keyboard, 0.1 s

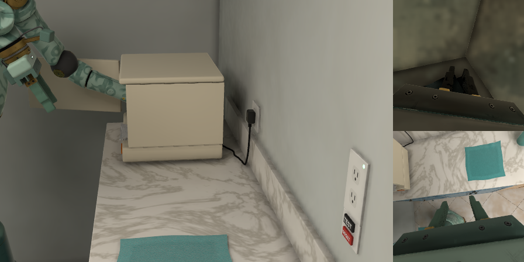R -331 345 1124, 46 88 10, 20 0 -98, 50. L -5 601 1651, 85 43 -31, -37 8 -92, 20. Camera 1549, 0 34 94, 100 -1 0

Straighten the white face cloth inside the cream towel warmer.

L> d1 f2 s1
